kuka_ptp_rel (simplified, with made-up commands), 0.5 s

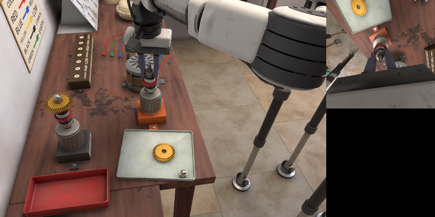R joints -39 107 89 120 75 83 -145, 625 -158 171, -1 0 -100, 91 -42 -1, 24. Torso joints 558. Camera 785 413 609, -24 -68 -70, -95 32 1

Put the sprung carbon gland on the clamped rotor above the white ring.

PTP_REL {A1 -0.10, A2 0.06, A3 -0.07, A4 0.14, A5 0.05, A6 -0.06, A7 -0.12}
GRIP(67.7)
